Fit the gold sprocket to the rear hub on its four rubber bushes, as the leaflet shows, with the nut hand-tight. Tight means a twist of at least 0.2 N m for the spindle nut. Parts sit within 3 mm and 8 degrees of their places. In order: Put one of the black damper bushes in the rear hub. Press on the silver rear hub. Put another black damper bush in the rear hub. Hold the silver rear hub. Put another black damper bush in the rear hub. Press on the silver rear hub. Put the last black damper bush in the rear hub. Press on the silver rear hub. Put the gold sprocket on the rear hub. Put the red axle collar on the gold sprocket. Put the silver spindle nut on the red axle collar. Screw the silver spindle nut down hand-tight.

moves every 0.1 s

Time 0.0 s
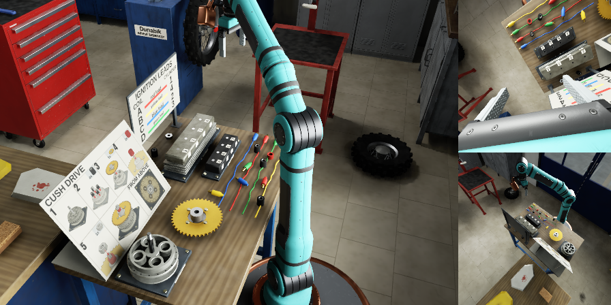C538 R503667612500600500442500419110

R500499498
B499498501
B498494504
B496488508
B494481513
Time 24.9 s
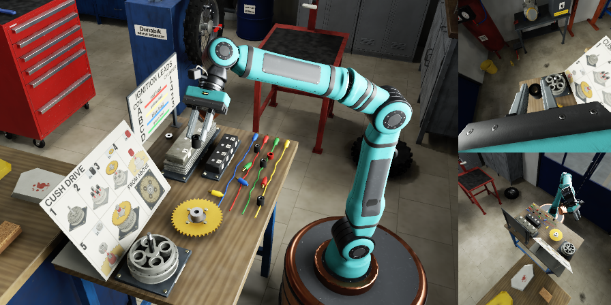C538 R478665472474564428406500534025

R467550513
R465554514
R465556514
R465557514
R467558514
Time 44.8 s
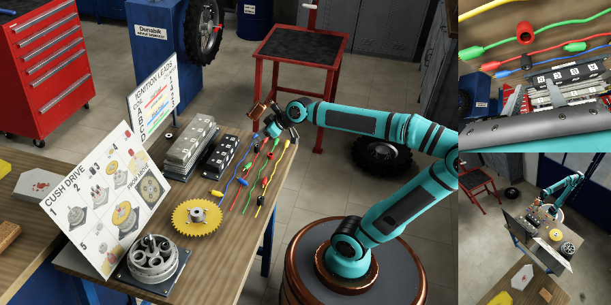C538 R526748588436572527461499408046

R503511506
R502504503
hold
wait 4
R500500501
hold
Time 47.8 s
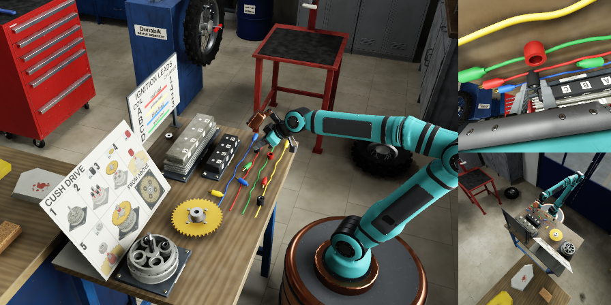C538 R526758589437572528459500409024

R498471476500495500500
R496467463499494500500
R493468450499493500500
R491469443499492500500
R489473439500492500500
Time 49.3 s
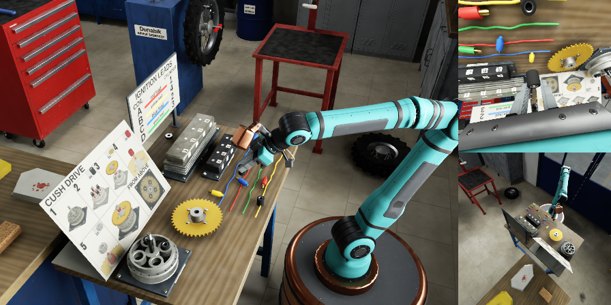C538 R508728519432573508490501401024

R469488439499491500500
R468488439499491500500
R466489440499491501500
R465490441499491500500
R463491442499492500500
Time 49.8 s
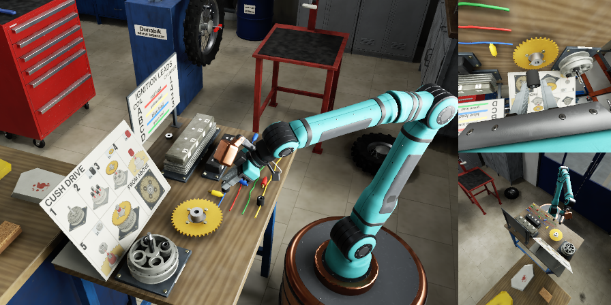C538 R495723493431573499502501400024

R461492443499492500500
R460493444499492501500
R459494446500491501500
R457495447500491501500
R455496448499492500500
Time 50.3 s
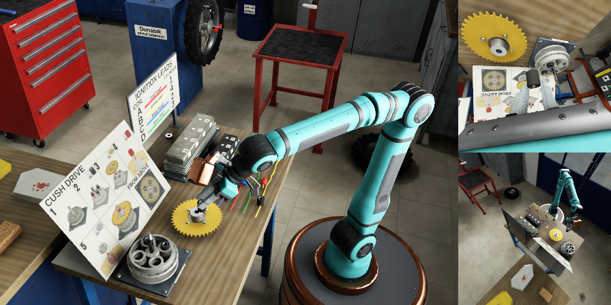C538 R477720469432573491514501401024

R454498449499492500500
R453501451499492500500
R453504453499492501500
R453512456500492501500
R456519459500492501500
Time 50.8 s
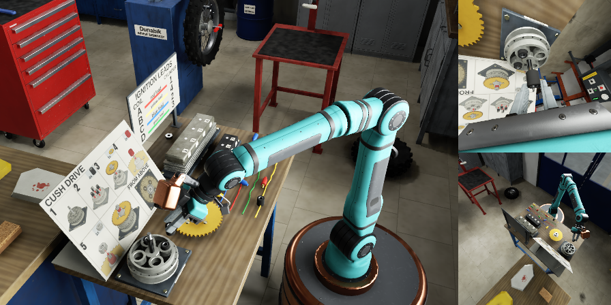C538 R457722447434573483525500403024

R468531471500493500500
R482539484
R495538495499498501500
R500529500
R501517501
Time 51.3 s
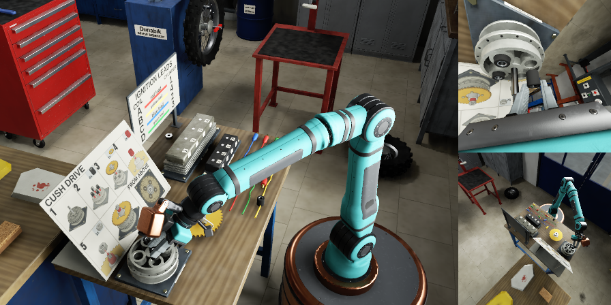C538 R448737439434572478532500405024

hold
hold
R501499500
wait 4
R501498501
hold
hold
R501501501
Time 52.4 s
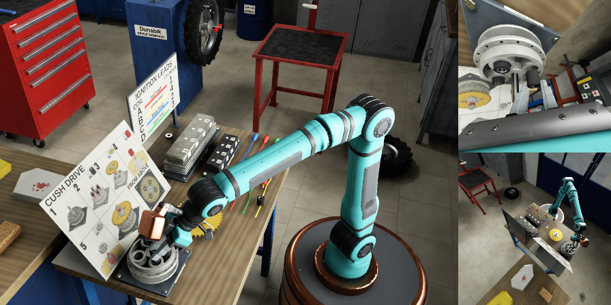C538 R448739439434572478532500405024

R502504501
R502507500
R501509500
R501511500
R501512501
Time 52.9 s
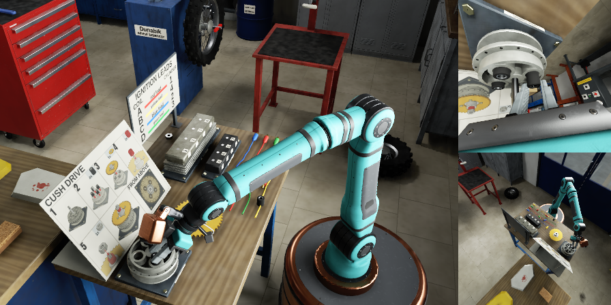C538 R448742439434572478532500405024

R501511501
R501509501
hold
hold
hold
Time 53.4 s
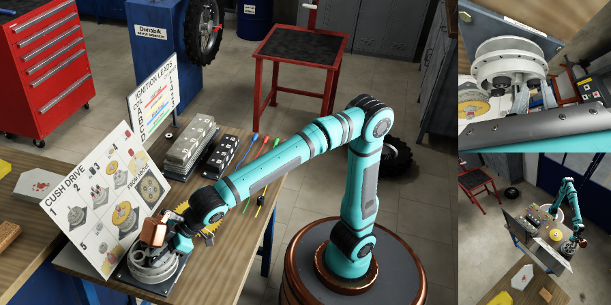C538 R448745439434572478532500405024

R501502500500500499510
R501502500500500499508
hold
hold
R503497502
R508489503
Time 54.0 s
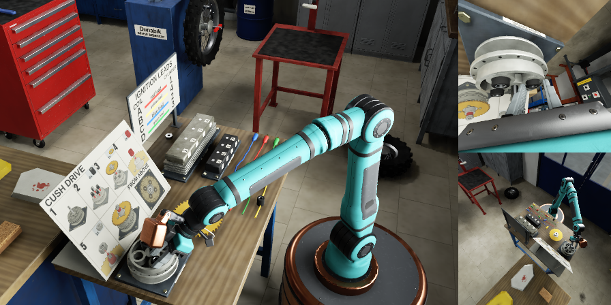C538 R448745439434572478532500405033

R520481506500501499500
R535475509500502500500
R549476514
R558480518500502500500
R561485522500503499500
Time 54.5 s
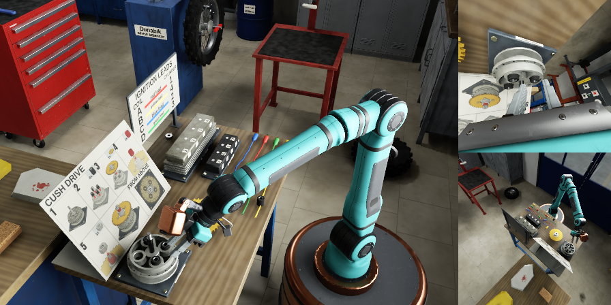C538 R463737443434572479530500405032

R562489525
R560492529501503499500
R560495533
R557497537500503500514
R555499541500503499500
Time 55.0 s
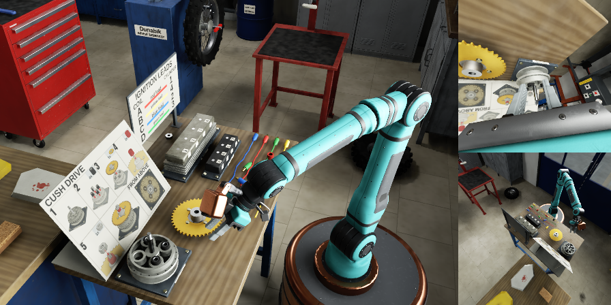C538 R489734456434573482526500403040

R552500545500503499500
R549502548500503499500
R545504551500503499500
R542505553501503499500
R538507556501503499500
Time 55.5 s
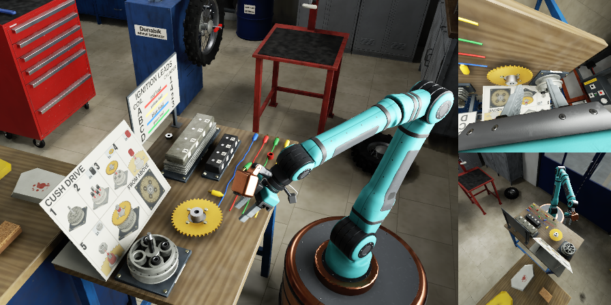C538 R510735477433573485522500402046

R535509558501503500500
R531512560500503500500
R527515560500503500500
R522518558
R518522552501503499500
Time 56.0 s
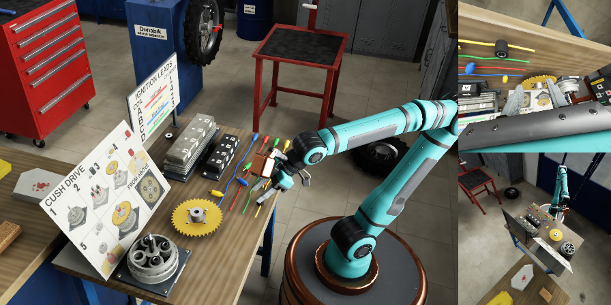C538 R523741503433573487518499402046

R513523541
R508522527
R503516515501502500500
hold
R499503503
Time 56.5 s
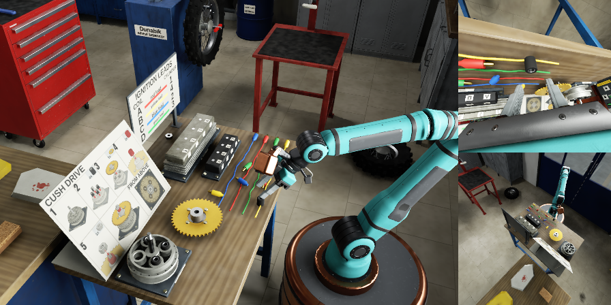C538 R526749514433573489516500401046

R500501501500500500500
hold
hold
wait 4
R499500500
hold
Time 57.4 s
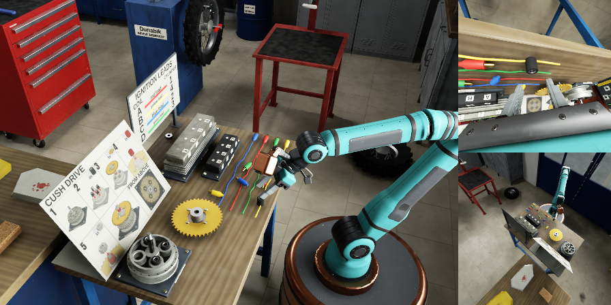C538 R526750515433573489516500401046

hold
hold
R500508500
R499516499
R499521499
R499519499
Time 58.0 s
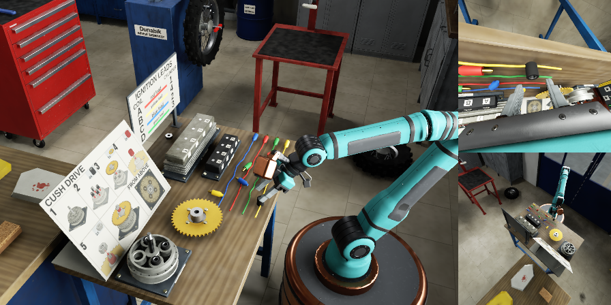C538 R526754514433573490516500401046

R500512500
hold
R501502501
hold
R500500500500500500460
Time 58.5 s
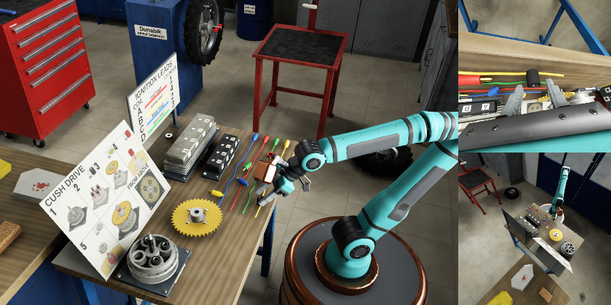C538 R526758514433573489516500401046

R500499500500500500460
R500499500500500500466
hold
hold
hold
R497490499500503500500
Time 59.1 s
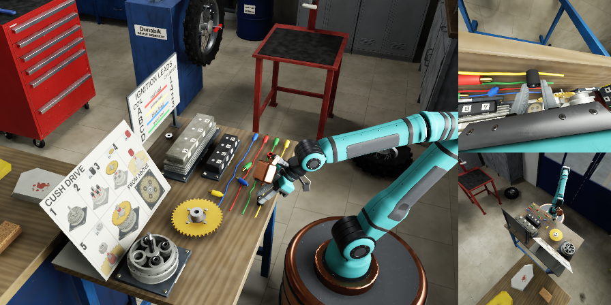C538 R526758514433573490515500401025

R493480496500506500500
R484468490500510500500
R476462484500513500500
R467459478500516500500
R461459474500518500500
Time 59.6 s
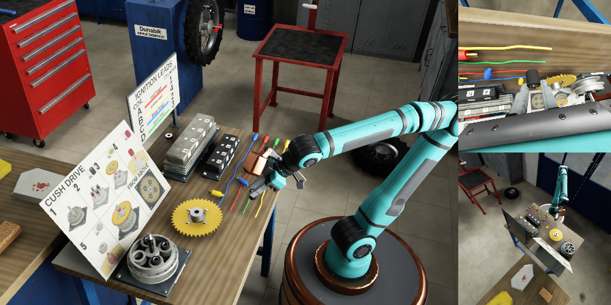C538 R517743508433574502498500400025

R458461471500518500500
R456462469500518501500
R456465468500518501500
R455466467500518501500
R455469467500519500500
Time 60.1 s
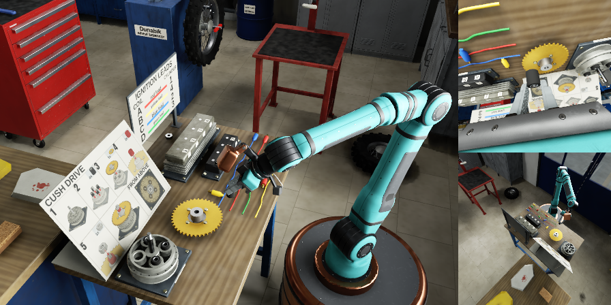C538 R498728494435574520470500404025

R455470467500519500500
R454472467500519500500
R454473466501518501500
R454475466501518501500
R454477465501518500500
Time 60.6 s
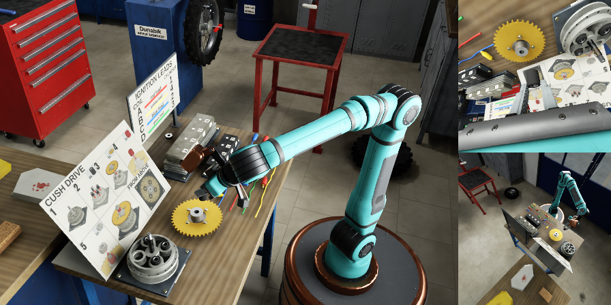C538 R478716479443573537445500417025

R453479465500518500500
R452481464500518500500
R452485464500518501500
R451489464500518500500
R451494463501518500500
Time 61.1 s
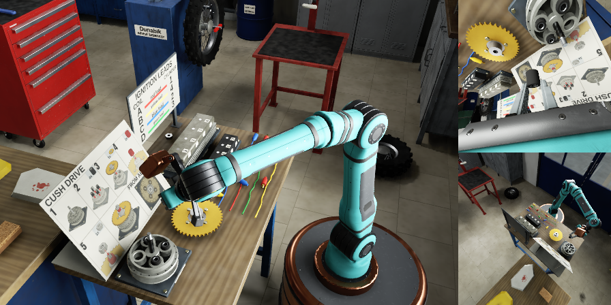C538 R459710465454574550426500433025

R451500463501518500500
R453511464501518500500
R457522467500518500500
R466538474500519500500
R476549482500518500500
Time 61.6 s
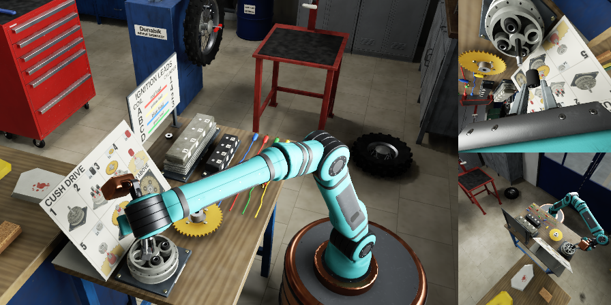C538 R438718448472574562409500458025

R487554491500514500500
R495550497500508500500
R500539500500504500500
R502528501
R501515500
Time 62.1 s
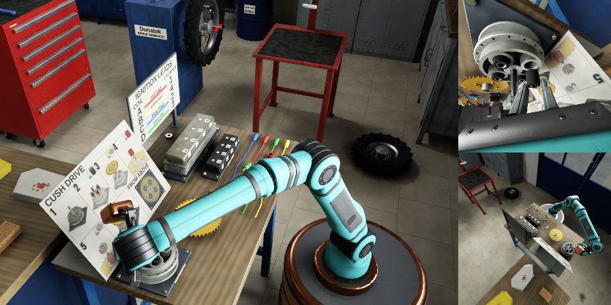C538 R436737446479573565405500468025

R501506501
hold
R501499501
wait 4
R501498501
hold
R501498502
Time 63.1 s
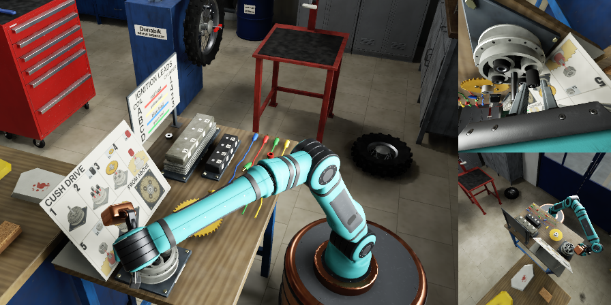C538 R436738446479573565405500468025

hold
hold
hold
R501501500
R501505500
R501509501
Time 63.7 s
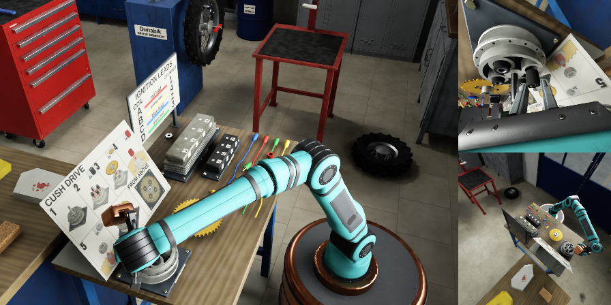C538 R436739446479573565405500468025

R501511501
R501511501
R501511501
R501510501
R501508501
